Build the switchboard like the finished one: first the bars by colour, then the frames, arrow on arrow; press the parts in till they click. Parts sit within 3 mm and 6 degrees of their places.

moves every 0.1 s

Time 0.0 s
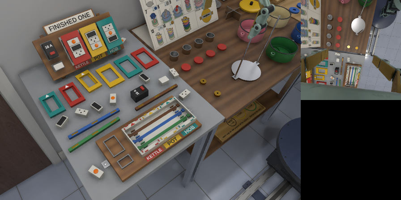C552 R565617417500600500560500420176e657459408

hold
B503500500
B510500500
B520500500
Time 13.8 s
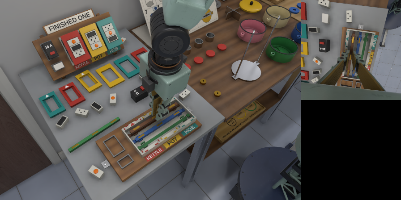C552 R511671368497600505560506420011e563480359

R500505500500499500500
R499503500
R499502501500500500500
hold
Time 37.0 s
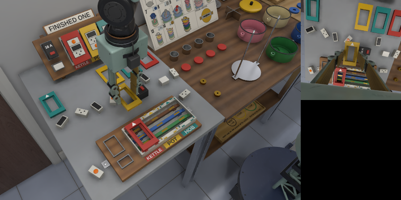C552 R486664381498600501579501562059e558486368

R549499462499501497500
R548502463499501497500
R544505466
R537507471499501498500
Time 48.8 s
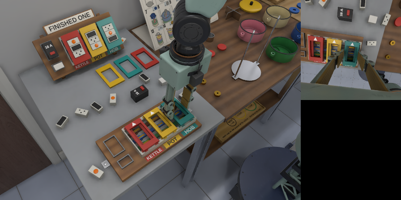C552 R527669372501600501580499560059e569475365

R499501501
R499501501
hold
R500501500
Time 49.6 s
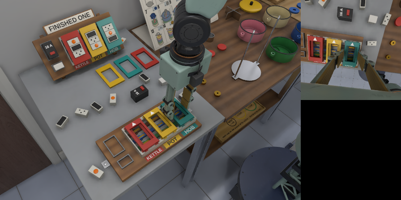C552 R527670372500600501580500560059e568475365

R500512500500500500500
R500515500
R500516500
R500514500
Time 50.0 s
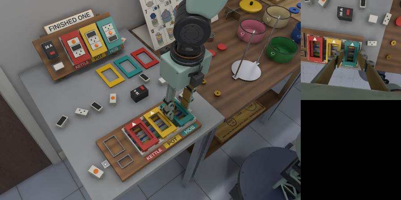C552 R527670372500600500580500560059e568475365

R500509500
R500504500
R500502500
hold
hold
R500500500500500500500
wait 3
R500500500500500500510
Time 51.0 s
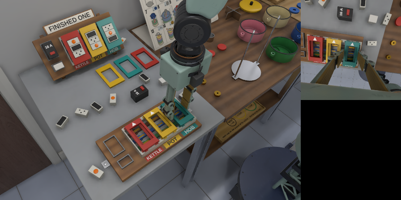C552 R527670372500600500580500560059e568475365

R500500500500500500505
hold
hold
R500497501500501500500
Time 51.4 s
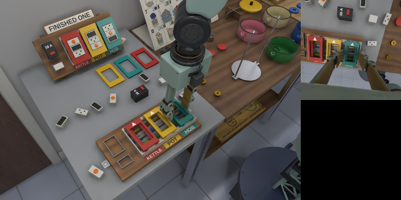C552 R527670372500600500580500560064e568475365

R501490504500505500500
R503485508500512500500
R506487515500524500500
R508492521500534499470
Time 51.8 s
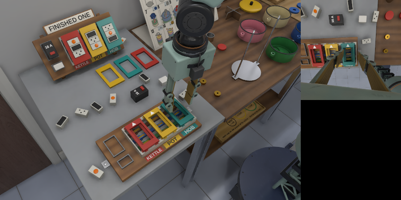C552 R528665375500600500590500544064e573472367

R509496523500539499500
R508499523500539500500
R509502523500539500500
R509504523500539500500
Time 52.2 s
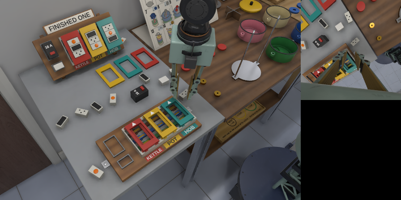C552 R533665386500600499598500482034e575471374

R509506523501539500500
R508507522501537500500
R508510522501533499500
R506513518501526499500
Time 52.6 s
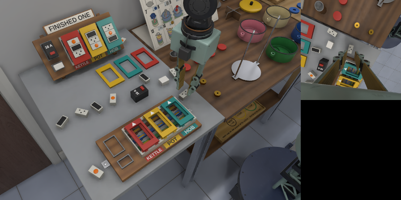C552 R536668395500600499576500435034e575473382

R504515512501515500500
R502513505501506500500
hold
hold
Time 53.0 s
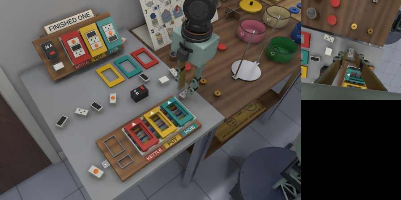C552 R537673398500600500570500428034e572476385

R500499500
hold
R500503500
R500509500
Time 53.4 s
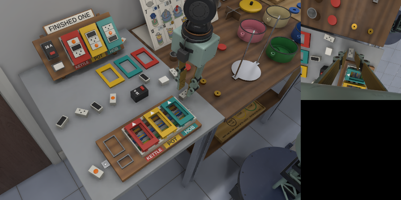C552 R537673398500600500570500428034e572476385

R500515501
R500515501
R500511500
R500505500
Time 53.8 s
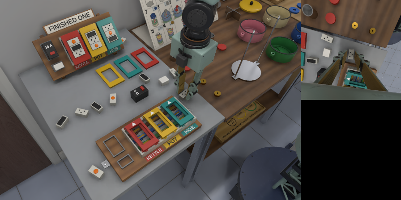C552 R537678398500600500570500429034e568481387

R500502500500500500466
hold
hold
hold
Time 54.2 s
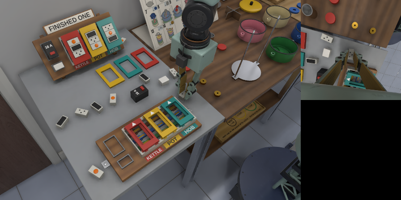C552 R537679398500600500570500429022e568481387

hold
hold
R501497500
R500490500
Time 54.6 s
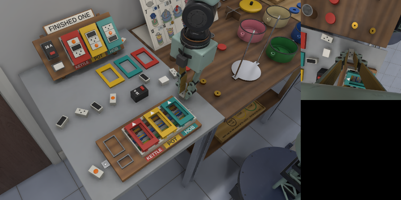C552 R537678398500600500570500429021e568481387

R498480497
R492466488500501500500
R485461477500502500500
R477466465500502500500
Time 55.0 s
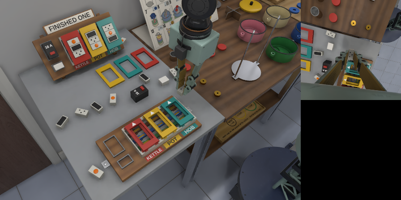C552 R533664391499600501568501427021e575472380

R470477457499503499500
R467486452499503499500
R466491450499503500500
R466497449499503501500
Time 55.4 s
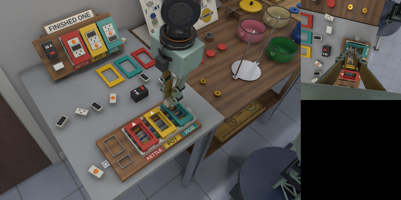C552 R519658372501600502565501424021e574470364

R466500449498504502500
R466504450498504502500
R468507452498503501500
R472511457498502501500
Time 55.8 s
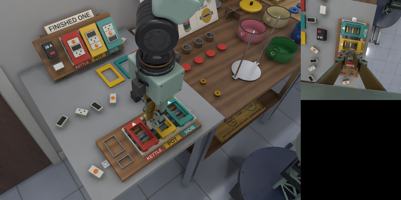C552 R505660352501600502561501421021e568474351

R478514467498502501500
R487515481
R494513492
hold
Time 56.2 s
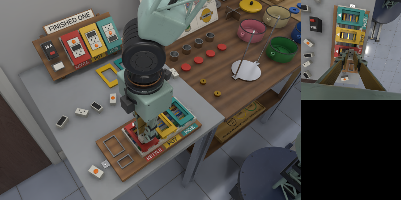C552 R500665345501600500560500420021e562480345

R500502500
hold
hold
hold
R500502499
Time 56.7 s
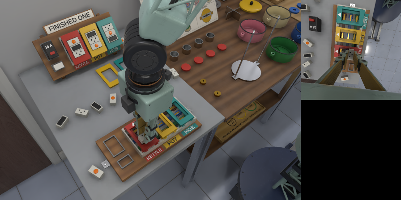C552 R500665345500600500560500420021e562480346

R500503499
R500503500
R500502500
R500502500
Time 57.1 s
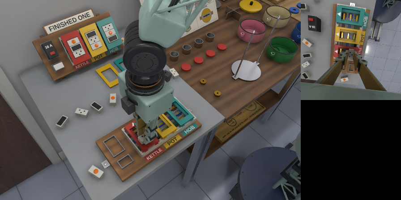C552 R500666344500600500560500420021e561481346

R499502499
hold
R499501499
R500502500
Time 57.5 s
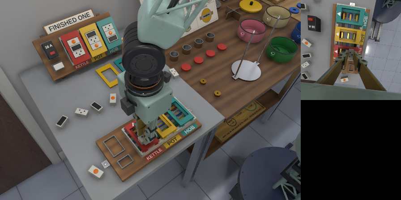C552 R500667344501600500560500420021e561481345

R500504500
hold
hold
R500501500
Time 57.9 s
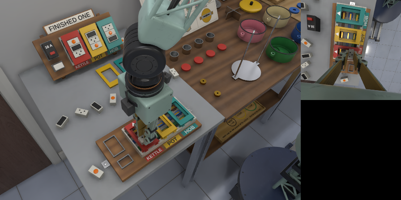C552 R500668344500600500560500420021e560482345

hold
R500501500
R500504500
R500508500
R500512500
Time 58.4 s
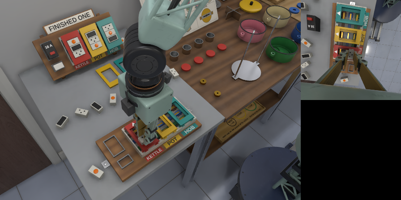C552 R500668344500600500560500420021e560482346

R500515500
R500516500
R500514500
R500509500
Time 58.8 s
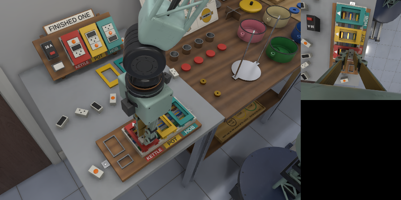C552 R500668345500600500560500420021e560482346

R500504500
R500502500
hold
hold
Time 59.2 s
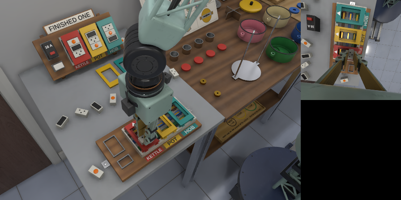C552 R500668345500600500560500420021e560482346

R500502500500500500510
R500502500500500500509
hold
hold
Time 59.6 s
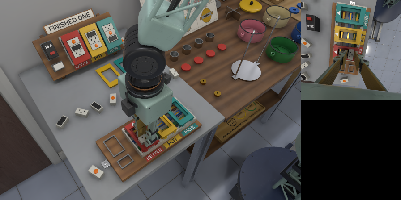C552 R500669345500600500560500420030e560482346

R500496500
R500488500
R495479504500499500500
R485474512500498500500
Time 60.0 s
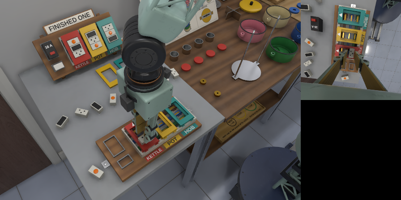C552 R499663346500600500561500421031e562479346

R472480523500496500526
R460492534500493500500
R453504541500491500500
R450510544500491500500
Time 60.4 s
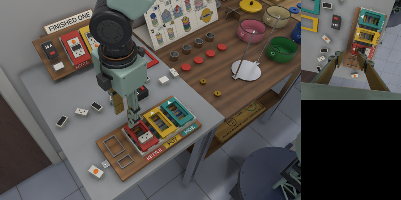C552 R485659358501600500568499426057e559483354

R450512543500491501500
R450515543501491502500
R454518540501492502500
R459520536501493502500
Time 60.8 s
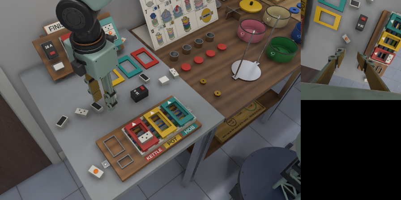C552 R465664375502600499576498435057e548498365

R469521528501495503500
R482519516502497503500
R492514507
hold
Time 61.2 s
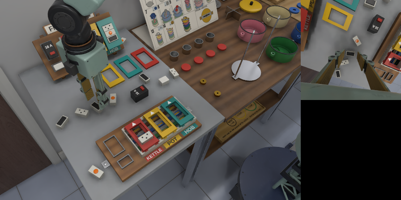C552 R456672383501600500580499439057e542508370

hold
hold
hold
R500508500
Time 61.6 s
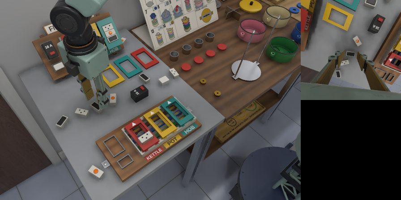C552 R456672383500600500579500439057e542508369

R500515500500501501500
R500517500
R500512500
R500507500500500500500
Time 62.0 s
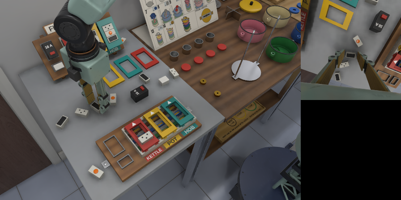C552 R456678383499600500579501439057e540511370

R500504500500500500460
R500500500500500500460
R500499500500500500460
R500500500500500500460
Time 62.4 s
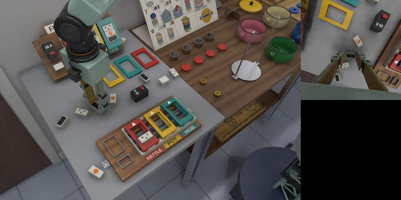C552 R456679383500600500579500439043e540511370

R500500500500500500490
R500500500500500500490
R500498500500500500490
R501490499500499500500
R505480496500496500500
